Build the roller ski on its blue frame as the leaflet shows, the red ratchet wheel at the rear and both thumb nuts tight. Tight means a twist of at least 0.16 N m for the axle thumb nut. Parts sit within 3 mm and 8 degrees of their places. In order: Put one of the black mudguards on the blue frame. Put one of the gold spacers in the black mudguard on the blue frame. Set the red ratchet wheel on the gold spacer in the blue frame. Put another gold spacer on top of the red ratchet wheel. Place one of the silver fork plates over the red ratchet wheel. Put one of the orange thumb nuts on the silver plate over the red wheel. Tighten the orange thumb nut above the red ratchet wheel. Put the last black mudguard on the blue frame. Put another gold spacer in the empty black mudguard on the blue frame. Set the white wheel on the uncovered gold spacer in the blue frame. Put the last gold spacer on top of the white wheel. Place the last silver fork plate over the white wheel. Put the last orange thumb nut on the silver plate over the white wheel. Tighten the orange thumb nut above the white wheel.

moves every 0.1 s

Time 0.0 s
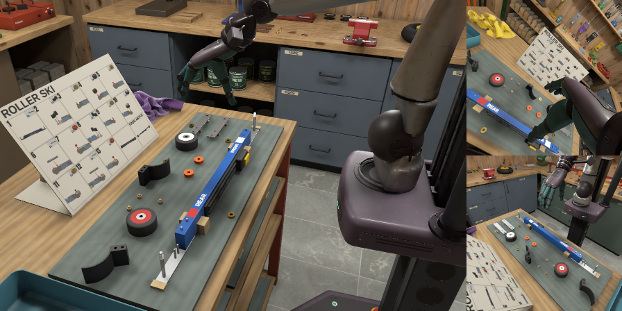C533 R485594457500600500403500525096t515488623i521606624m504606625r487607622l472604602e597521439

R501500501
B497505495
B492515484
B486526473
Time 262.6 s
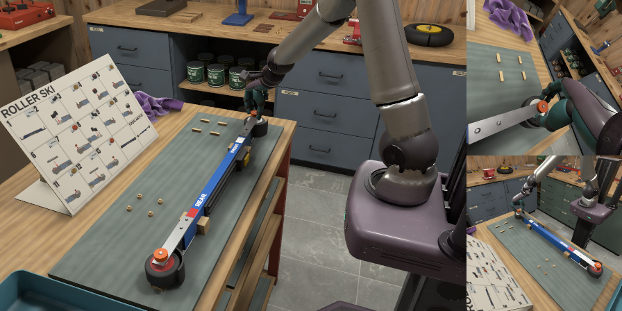C533 R516645537502600499451502587033t515523624i524571625m506571626r490540566l478539559e567532462

R501497501500467502500e561507542
R501498501500463501500
R501497500500458501500e565522545
R500497500500454502500
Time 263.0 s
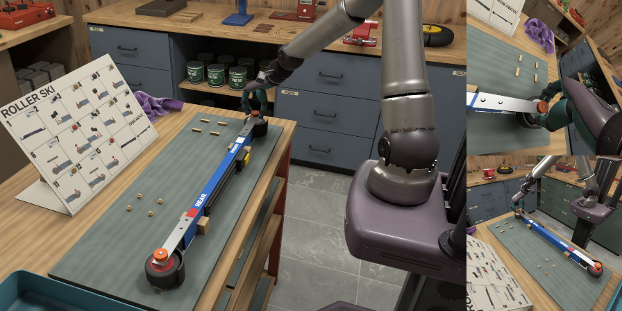C533 R516645537502600499420502560033t515523624i524571625m506571626r490540566l478539559e586535476

R500496501500446502500
R501497501499438502500
R502497502499431502500
R502498502499428502500
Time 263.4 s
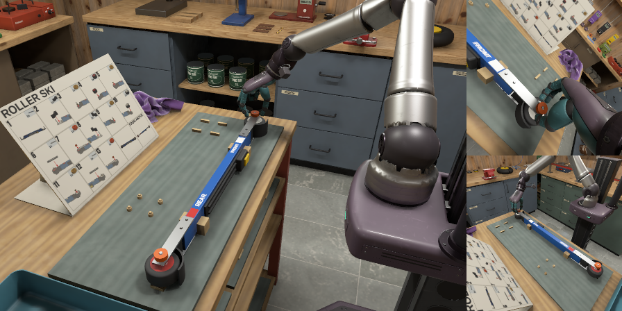C533 R516644537502600500400502498033t515523624i524571625m506571626r490540566l478539559e603550493

R502498501499428502500
R502499500499428501500
R502500499499427500500
R501500499499427499500
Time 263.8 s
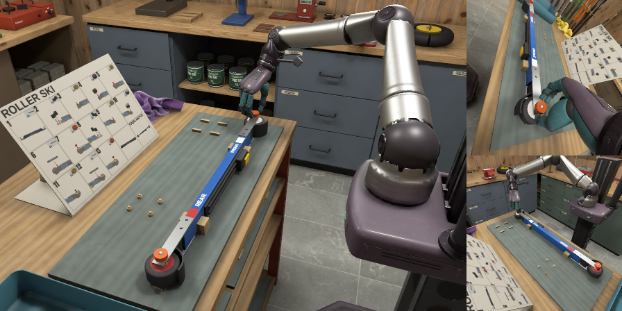C533 R516644538500600501426501433033t515523624i524571625m506571626r490540566l478539559e597568506

R501500499499427499500
R501500499499427499500
R501499499499427499500
R501499498499430499500e441505490
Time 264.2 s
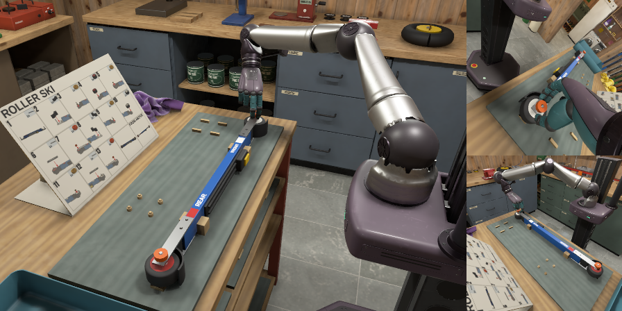C533 R516644538499600501510501401033t515523624i524571625m506571626r490540566l478539559e576578509

R501498498499448498500
hold
R502498499500489499500
hold
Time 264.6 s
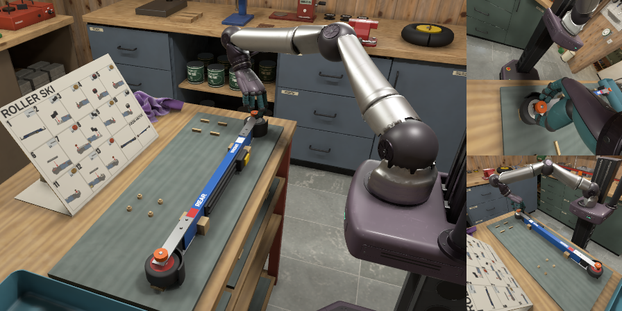C533 R516644538500600500553500415033t515523624i524571625m506571626r490540566l478539559e566578506

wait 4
R500500498
hold
hold
hold
Rt500504500i500495500m500495500
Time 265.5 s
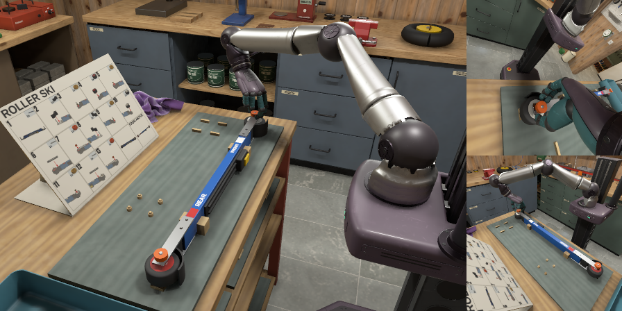C533 R516644538500600500553500415033t515523624i524571625m506571626r490540566l478539559e566578506

Rm500494500
Rt500504500i500494500
Rt500504500i500494500m500494500
Rt500504500i500494500m500494500
Rt500499500i500499499m500494499
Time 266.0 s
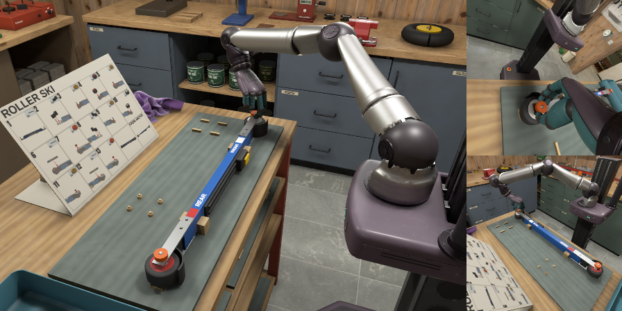C533 R516644538500600500553500415022t515527625i524564626m506563626r490540566l478539559e566578506

Rt500504499i499497499m500498498
Rt501510497i499494498m500496497r500500497l501500498
R500499500500502500500t501515496i499492498m500494497
R500499499500520500500t501509497i499494498m500496498r500500497l501500497
R501499499501543500500t501508498r500500497
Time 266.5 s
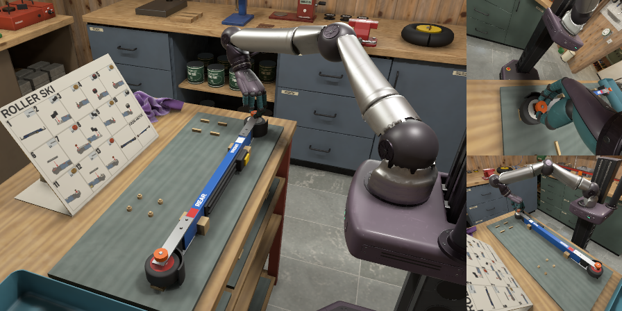C533 R516645538500600500549500413020t515529624i524564626m506563625r490540563l479539557e567578507

R501499499501562500500r500500497l501500498
R501499499500570500500t501509498r500500497l500500498
R501499499500572501500t502511497i499493498m500495498r500500497l500500498
R500498499500573501500t502512497m500494498l500500498
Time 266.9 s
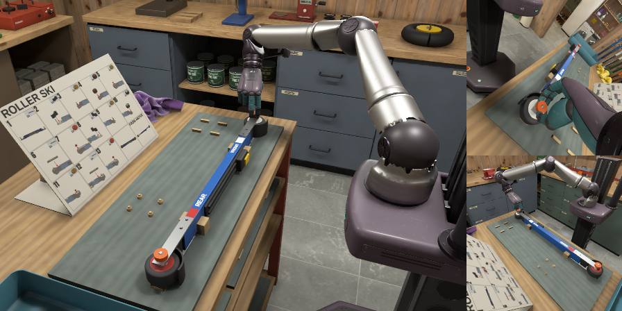C533 R516645538501600501479501402020t514529624i524564625m506563625r490540560l479539555e581573508

R500498499500573501500t503513497i499492498r500501497l500501498
R500498499500573501500l500501498
R501498499500573501500
R501499499500574501500i498493498r499501499l500501499
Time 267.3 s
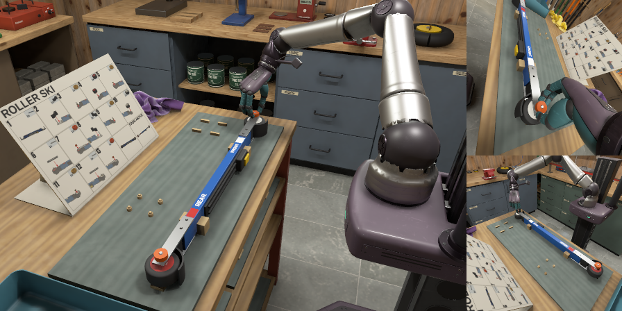C533 R516645538502600500414501449020t515528624i524563625m506562625r491541557l479540552e598559500

R501499499501574501500
R501499498501573501500
R501500498502566501500r500502499l500501499
R501500498501558500500
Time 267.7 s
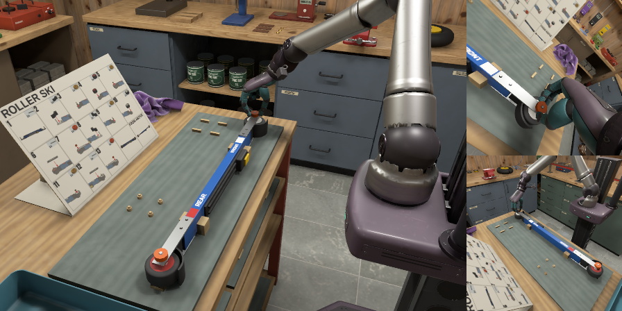C533 R516645538501600499404501528020t515528624i524563625m506562625r490542556l478541552e596542485

R501500498501551500500
R501499499501545500500e438476452
R501499498502539500500
R501499499501534500500e440491457
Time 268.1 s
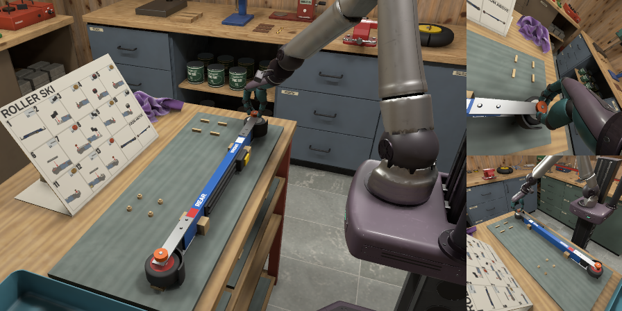C533 R516645538500600499432501574019t514528624i524563625m506562625r490543556l478542551e577532470

R500499498501532500500e439497457
R500499499501532499500
R500499499501534499500e437509455
R500499499501536499500
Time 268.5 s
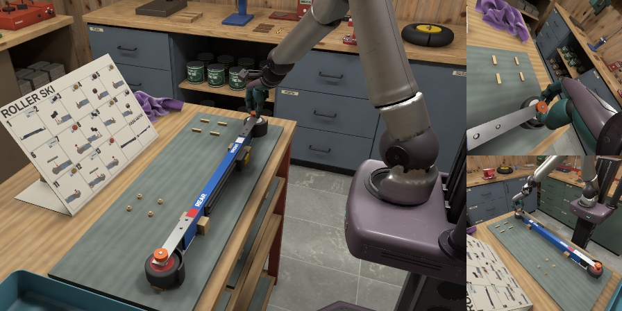C533 R516645538500600499464501593019t514529624i524564625m506562625r490543556l478542551e557532456

R500499499501538499500e442520459
R501499499501544499500
R501499499501555499500t504514496
R500499499501564499500
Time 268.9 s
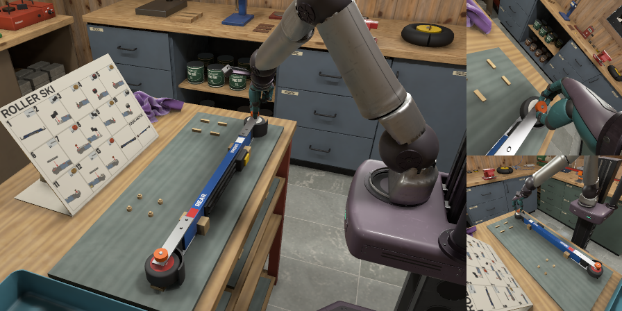C533 R517645538499600499512501599019t515529624i524564625m506562625r490543556l478542551e538540443

R499499499501570498500
R499499499501572498500
R500499500500573499500
R500499500500573499500
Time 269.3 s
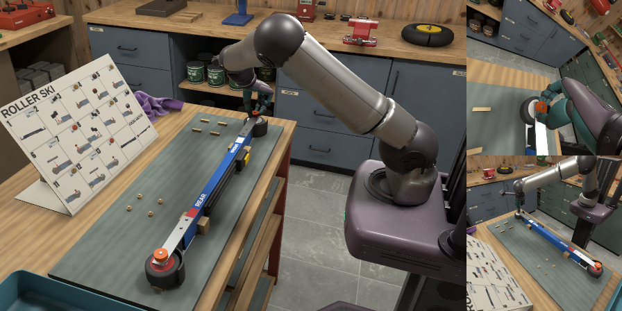C533 R516645538500600500573500568019t515529624i524564625m506562625r490543556l478542551e520559441

R500499500500573499500
R500499500499572499500
R501499500499572500500
R501499500499570500500
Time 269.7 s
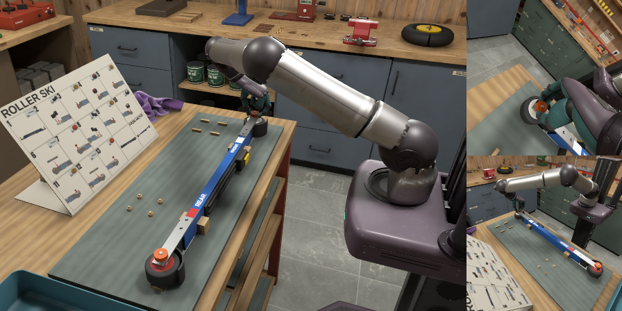C533 R516645538500600501598500482019t515529624i524564625m506563625r490543556l478542551e517573458

R501499499499567500500
R501499499499559500500e528507552
R501499499499541500500
hold
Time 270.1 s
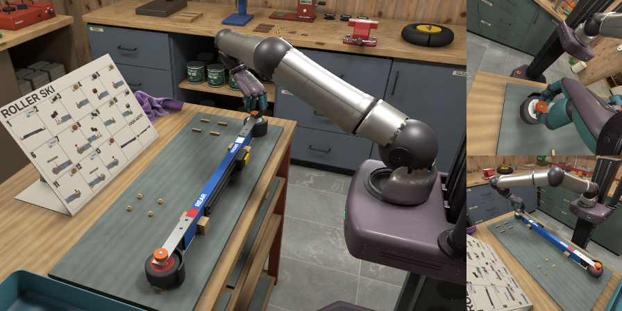C533 R516645538501600501565500424019t515529624i524564625m506563625r490543556l478542551e524577475

hold
hold
Rt503509498i499494499m500497500
Ri499494498m500497499
Rt503511497i499493498m500496499
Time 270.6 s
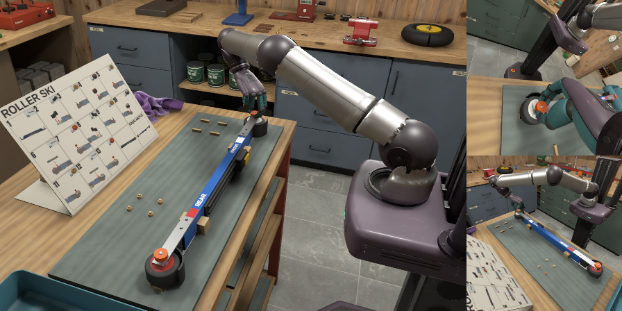C533 R516645538501600500559500420020t515528624i524564625m506563625r490543556l478542551e526577477

Rt503509498i499494498m500497499
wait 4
Rt501504499i500497499m500499499
Rt500499500i500501500m500501500
Rt500498500i500502500m500503500
Rt500496500i500504500m500504500
Rt500494500i500506500m500507500r500498502l500499502
Rt500496500i500505500r500497504l500499503
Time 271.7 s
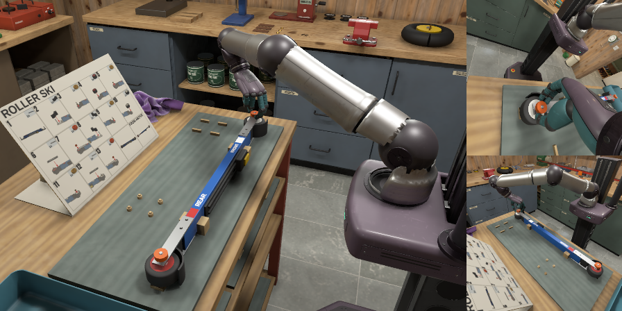C533 R516645538501600500559500420031t515523624i524569625m506569625r490542557l478541552e526577477

Rt500499500r500498506l501498506
Rl501499503
R501499500500488500500r500500503
R501499500500468501500r500500502l500500502
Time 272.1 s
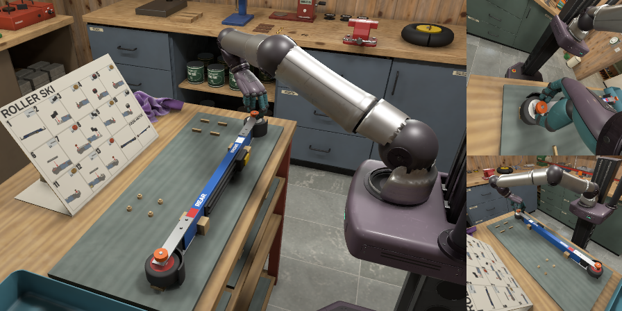C533 R516645538501600500564500423033t515523624i524571625m506571625r490541562l479540556e525577477

R501499499500451500500r500500502
R500499498500441500500r500500502
R500498498500438499500r500500502l500500502
R501498499500437499500r500500502
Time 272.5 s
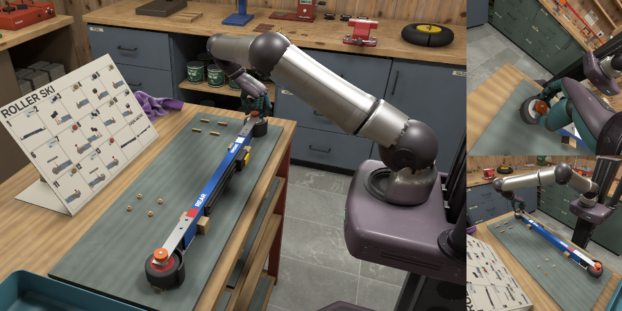C533 R516645538500600500597500477033t515523624i524571625m506571625r490540565l478540558e520572464

R501498499500436499500
R501498499500436499500l501499501
R501499499500436499500
R501499499501437500500e522457465
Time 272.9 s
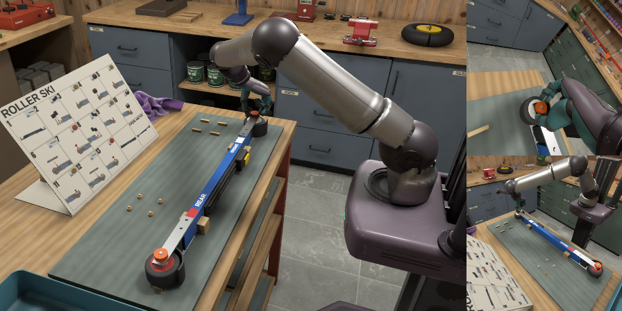C533 R516645538500600499592500539033t515523624i524571625m506571625r490540566l479539560e521560448

R501499499501437500500
R500499499501437500500
R500499499501449500500
R499499499501468500500
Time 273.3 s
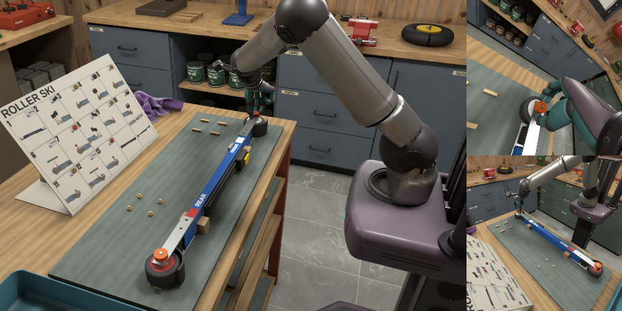C533 R516645538501600500541500591033t515523624i524571625m506571625r490540566l479539560e531546441

hold
hold
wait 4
R502500500
R502500501
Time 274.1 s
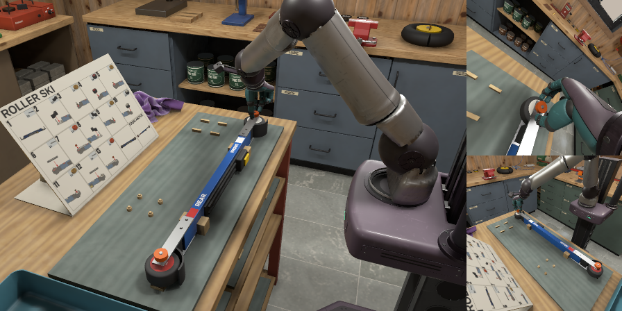C533 R516645538501600501535499594033t515523624i524571625m506571625r490540566l479539560e534544441

hold
hold
hold
Rt500504500i500495500m500495500
hold
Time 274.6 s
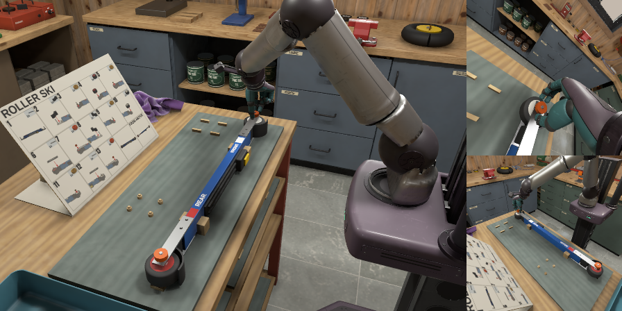C533 R516645538501600501535499594032t515524624i524570625m506570625r490540566l479539560e534544441

Rt500504500i500495500m500495500
Rt500499500i500495500m500495500
Ri500495500m500495500
Ri500495500m500495500
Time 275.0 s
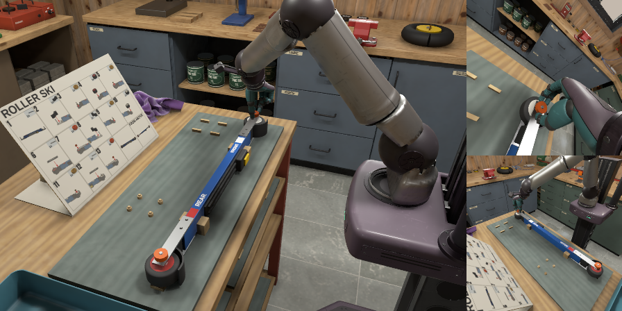C533 R516645538501600501535499594024t515525624i524564626m506564625r490540566l479539560e534544441

Ri500499500m500499500
Rt501514497i499494498m500494497r500500499l500500499
Rt502526492i498488495m500489494r500500497l500500497
Rt503534487i497484493m499485492
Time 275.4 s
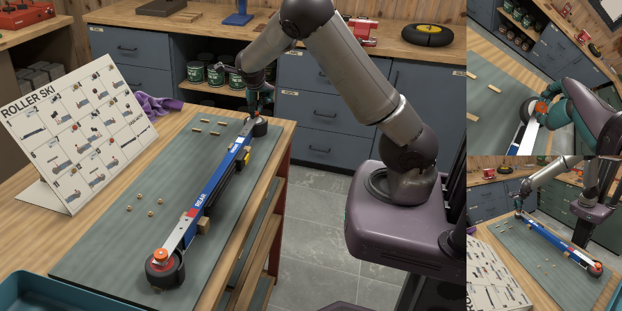C533 R516645538501600501535499594019t515527624i524562625m506562625r490540564l479539558e534544441

Rt503532488i497484494r500500497
Ri497484494m499484493r500500497l501501497
hold
Rr500500497
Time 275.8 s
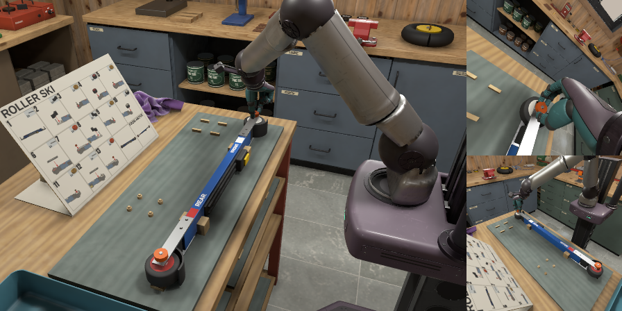C533 R516645538501600501535499594019t515528624i524561625m505561625r490540561l479540555e534544441

Rr500500497l500500498
hold
Rt504532487r500501497l500500498
R501499500499505500500
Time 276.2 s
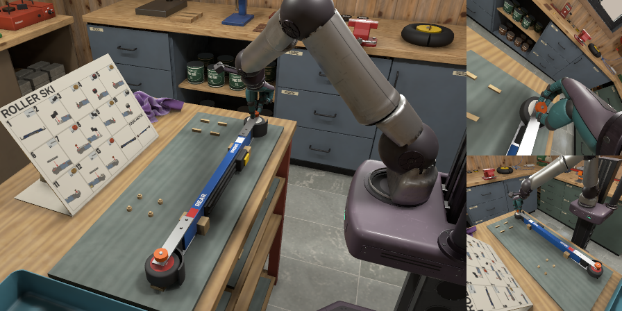C533 R516645538501600500535499594019t515528624i524561625m505561625r490541558l479540553e534544441

R501499500500513500500
R501499500500521500500i497483494r499501499l500501499
R501499499500525500500
R501499499500526500500t503528489i498487495m500486493r499501499
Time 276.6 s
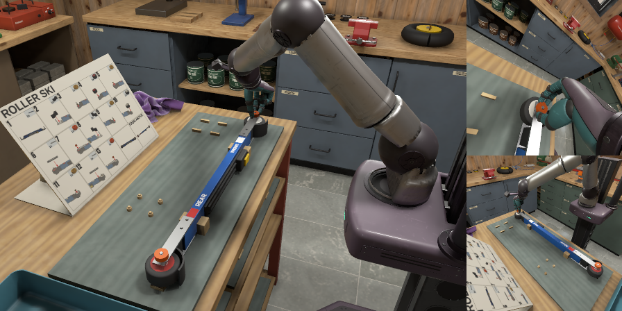C533 R516645538501600500555499584018t514528624i523560625m506562625r490542556l478541551e530548441

R501499499500525500500t503522493i499490496m500488494r500501499l500501499
R501499499500525500500t504525492i498488496m500486494r500502499
R501499499500526500500t506528489i497487495m499484492
R501499499500526500500t507531487i497486494m499481491r500501500
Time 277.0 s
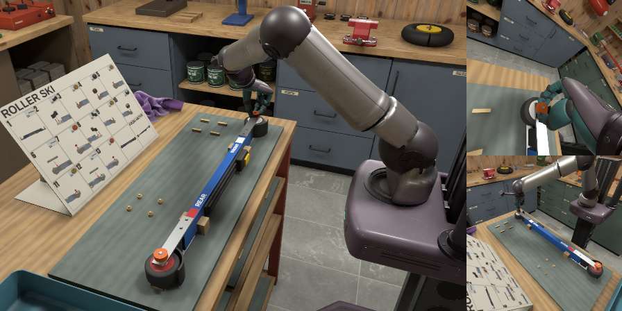C533 R516645538501600500576499565018t511529624i524560625m507563626r490543556l478542551e525554442

R501499499500526500500
R502499498500525501500t509531488
R502499499500526501500t511531488i497487495
R501499498500526500500
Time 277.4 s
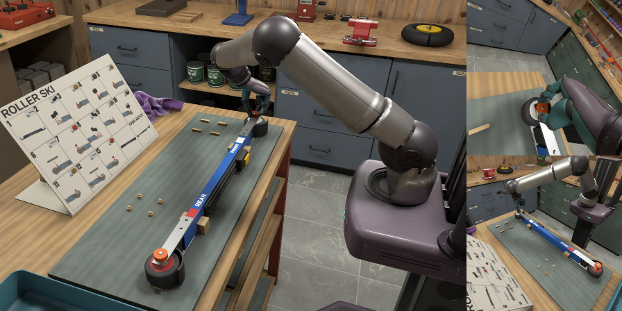C533 R516645538500600501590499544017t510529623i524558624m508564626r490543556l478542551e521559446

R501499498499526500500
R501499498499526500500t513531487i497488495m497480490
R501499498499526501500
R501499497500521500500
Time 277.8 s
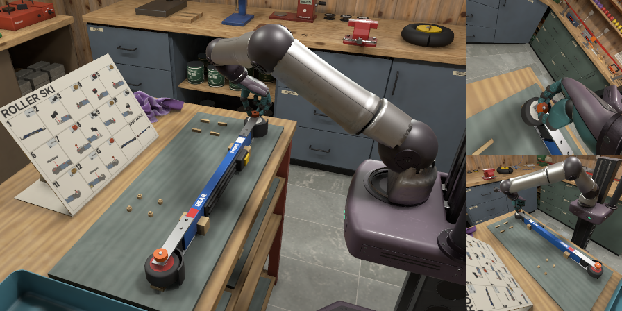C533 R516645539501600500599499516017t510529623i524558624m508565626r490543556l478542551e519565453

R501499497500514500500t514531487m497478489
hold
Rt516531487m497477489
hold
Rt517531487i498489496
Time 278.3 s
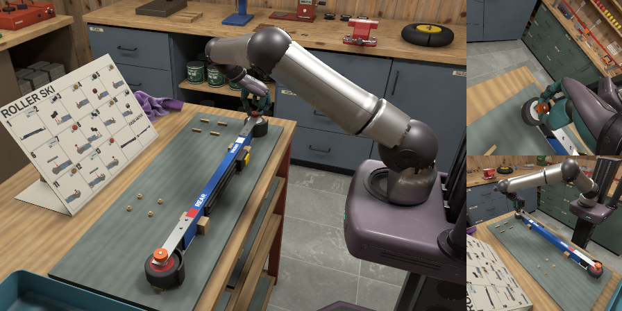C533 R516645539501600500600499505017t510529623i524558624m510565626r490543556l478542551e519567455

Rt518532487m495476488
hold
hold
Rt517532486m493475487
hold
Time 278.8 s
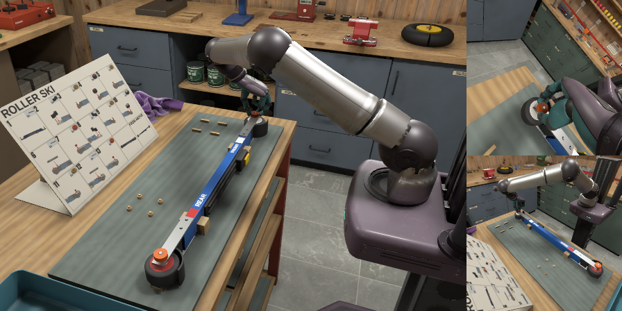C533 R516645538501600500600499505017t511529624i525558625m511565626r490543556l478542551e519567455

Rt519532486
Rt512524492i497492497m499483492
Rt503507499i499497499m501496499
Rt499498500i500501500m503502501
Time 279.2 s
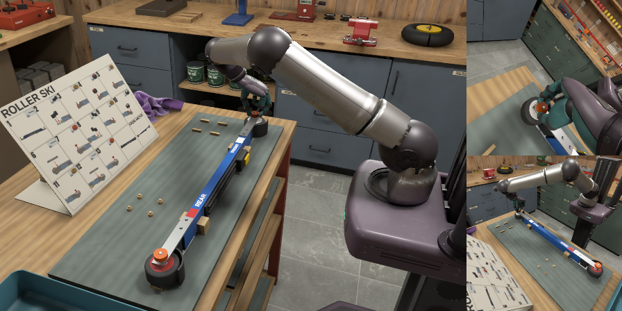C533 R516645538501600500600499505018t512529624i525559625m507564626r490543556l478542551e519567455

Rt499496500i500502500m502504500
Rt500495500i500506500m502506500
Rt502490500i499514500m500511499r500500503l500499501
Rt503494500i499515499m499508499r500498506l501498505
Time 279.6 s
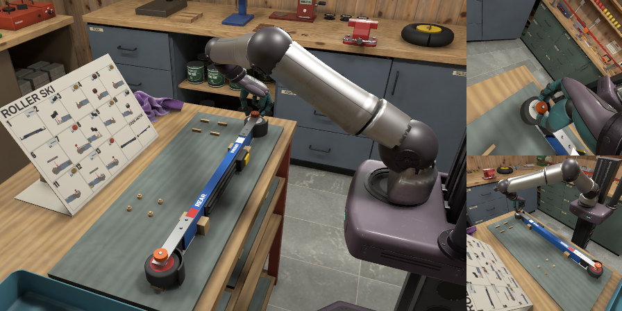C533 R516645538501600500600499504035t512521624i526569625m508573626r490543557l478541551e519567455

Ri498510500m498503500r500496506l500498504
Rt502500500i498502500m498499500r500498506l501498506
Rm499498500r500501503
R501499500t501501501r500501503l501500504
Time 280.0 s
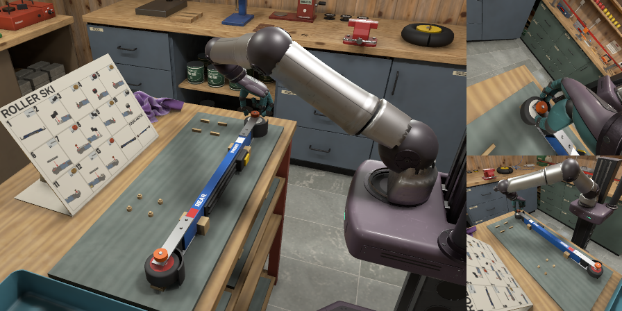C533 R516645538501600500600499504040t514520624i524574625m506574625r490541564l479539558e519567455

R501495500r500500502l500500502
R502488499i500499500
R505474498r500499501l500500501
R509461497
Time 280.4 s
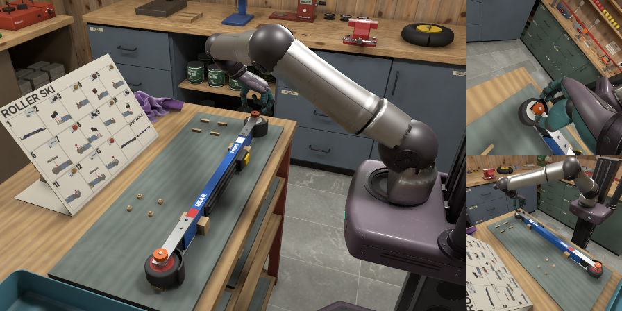C533 R517640538501600500600499504038t515520625i523573625m506574625r490540566l478539559e520565455

R513450496
R516447495
R514455495
R511467496
